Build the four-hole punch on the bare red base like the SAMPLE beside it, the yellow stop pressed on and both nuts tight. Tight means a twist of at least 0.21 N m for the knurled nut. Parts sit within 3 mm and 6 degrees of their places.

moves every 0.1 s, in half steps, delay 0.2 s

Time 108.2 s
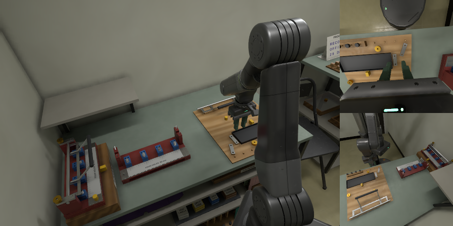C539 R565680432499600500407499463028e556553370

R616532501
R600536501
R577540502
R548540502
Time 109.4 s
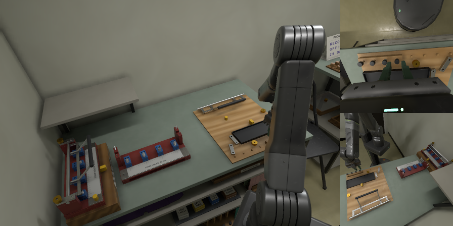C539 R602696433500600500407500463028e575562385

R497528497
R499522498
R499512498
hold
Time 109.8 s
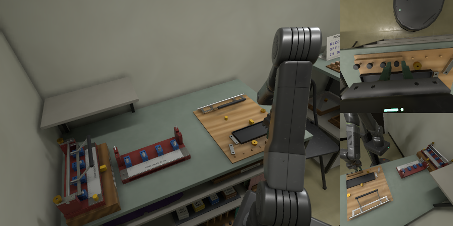C539 R602700433500600500407500463028e575565388

hold
R498498499500500500472
hold
hold
R501500498
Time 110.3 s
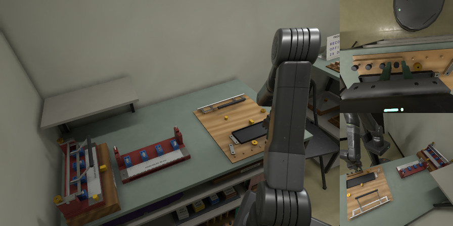C539 R602701433500600500407500463028e575566389

hold
hold
hold
hold
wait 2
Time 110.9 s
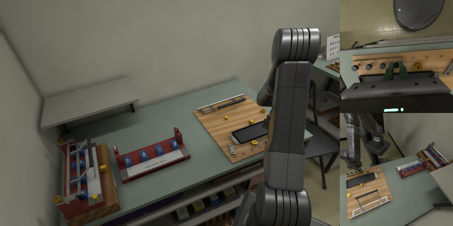C539 R602702433500600500407500463014e575566390

hold
hold
R496500499
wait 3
R499476498
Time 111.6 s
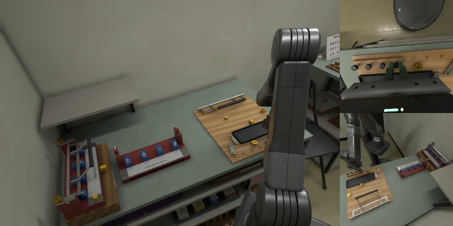C539 R602702433500600500407500463013e575566390

R492452498
R462440493
R428448489
R398464484
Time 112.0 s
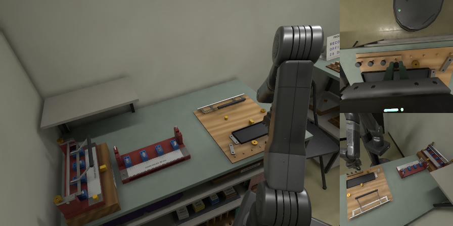C539 R599694433500600500407500463013e572561384

R378480482
R370486480
R368488479
R368490479
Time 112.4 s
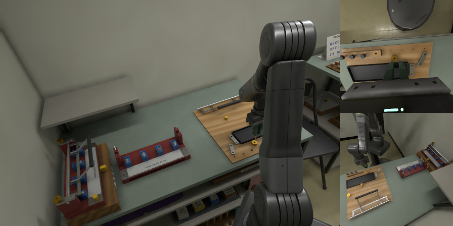C539 R578688430501600500407501463013e563557377

R368490479
R368490481
R368488481
R368488479
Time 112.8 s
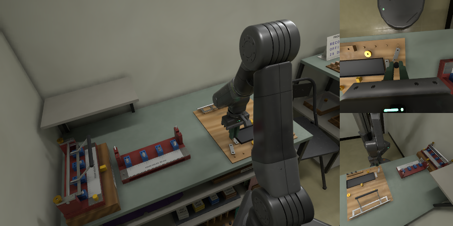C539 R550686426501600500407501463013e550554371

R368488479
R368490481
R368490481
R368490479
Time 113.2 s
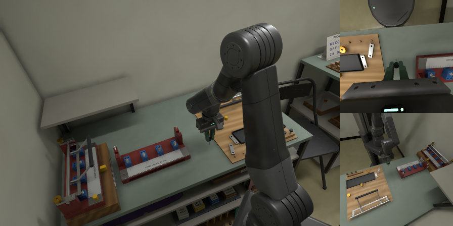C539 R522684422501600500407501463013e538553365

R368488479
R368488481
R368488481
R368490481
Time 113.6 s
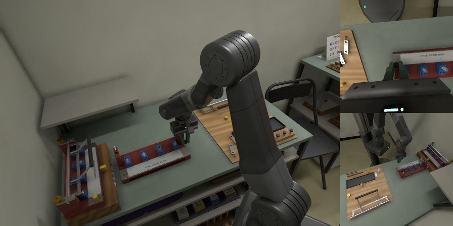C539 R494682417501600500407501463013e527556362

R368490481
R370490482
R370490480
R374490481
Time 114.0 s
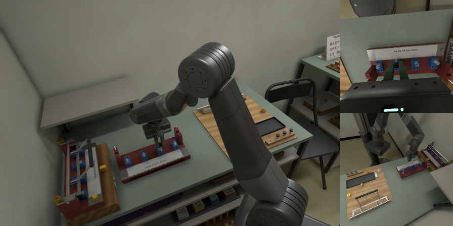C539 R466680413501600500407501463013e514560360

R379490480
R394500483
R416510487
R446522492
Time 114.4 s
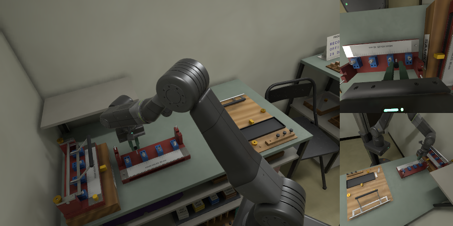C539 R439678409501600500407501463013e500568359

R472526496
R490518497
hold
hold
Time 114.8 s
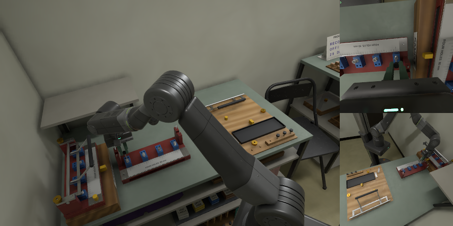C539 R428683408500600500407500463013e491576359

hold
hold
hold
R504498501
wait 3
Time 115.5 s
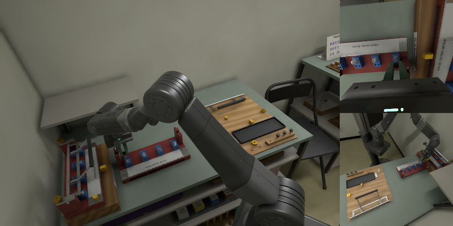C539 R428683408500600500407500463013e491576359

R502500499
R502504499
R502508499
R502510501
R502510501
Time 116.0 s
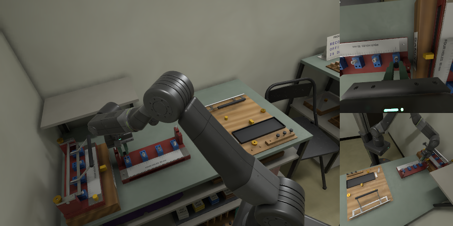C539 R429684408500600500407500463013e491576359

R502510501
R502508499
R502508499
R502508499
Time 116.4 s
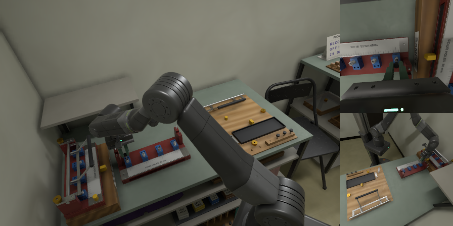C539 R429686408500600500407500463013e490577360

R502510499
R500510500
R500510500
R500516500
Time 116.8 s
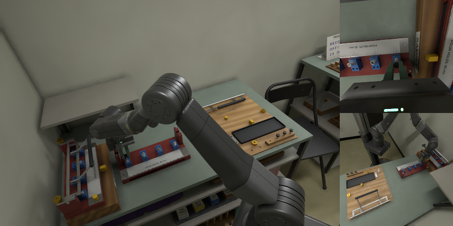C539 R429688408500600500407500463013e489578360

R500500500
hold
hold
hold
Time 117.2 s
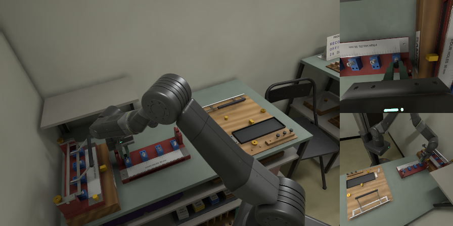C539 R429688408500600500407500463013e489578360

hold
R502496499
hold
R503496497
R504496495
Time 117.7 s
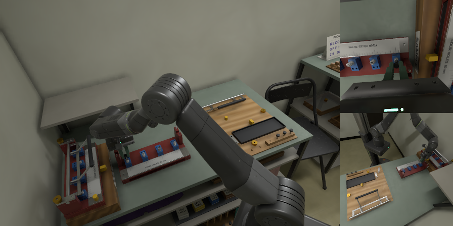C539 R429688408500600500407500463013e489578360

R503498497
R502504499
R502508501
R502512499
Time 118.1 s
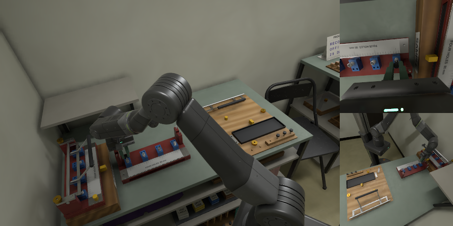C539 R429688408500600500407500463013e490578360

R502516499
R500500500
R502500499
hold
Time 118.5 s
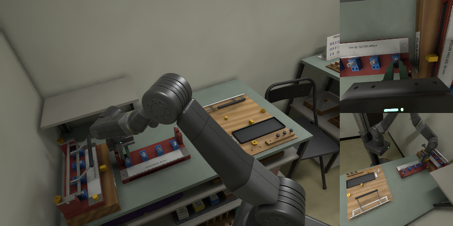C539 R429688408500600500407500463013e489578360

hold
hold
hold
R502498499
R501498498
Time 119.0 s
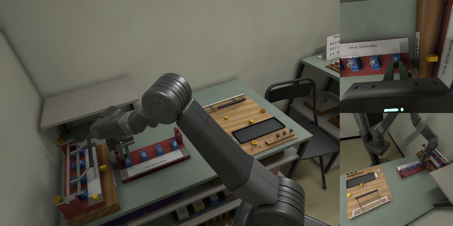C539 R429688408500600500407500463013e490578360

R498496499
R498500499
R500506500
R502508499
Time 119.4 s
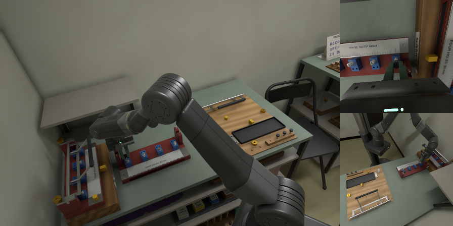C539 R429688408500600500407500463013e489578360

R502514499
R502518499
R501500498
hold
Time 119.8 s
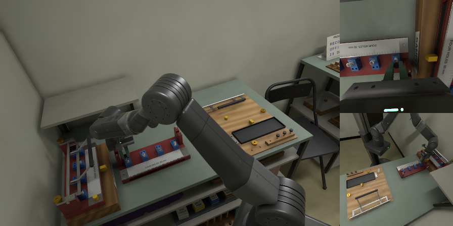C539 R429688408500600500407500463013e489578360

hold
hold
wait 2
R504498499
R508496500
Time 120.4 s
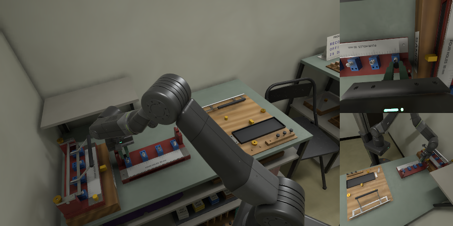C539 R428688408500600500407500463013e489578360

R508496502
R506500502
R502508499
R502510499
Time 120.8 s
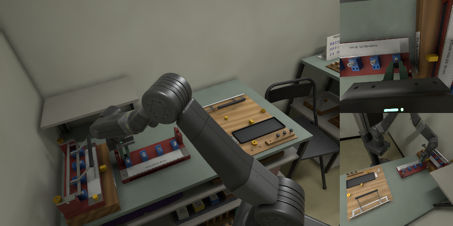C539 R429688408500600500407500463013e490578360

R502514499
R502520499
R502500499
hold
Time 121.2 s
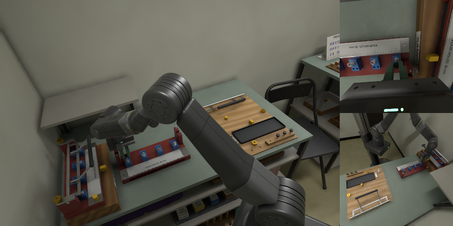C539 R429688408500600500407500463013e489578360

hold
R502498499
hold
hold
R502500499
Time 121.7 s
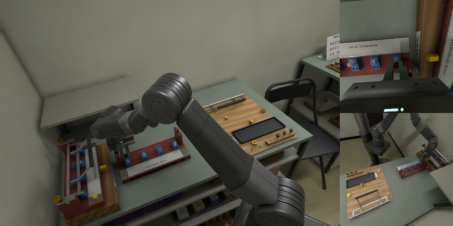C539 R429688408500600500407500463013e490578360

R502502499
R502506499
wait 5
R505506497
R503506497
R501506498
hold
hold
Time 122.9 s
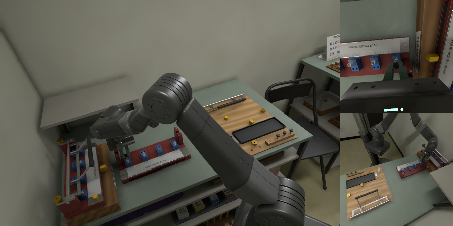C539 R429688408500600500407500463013e490578360

R502504501
R501504502
R504506501
hold
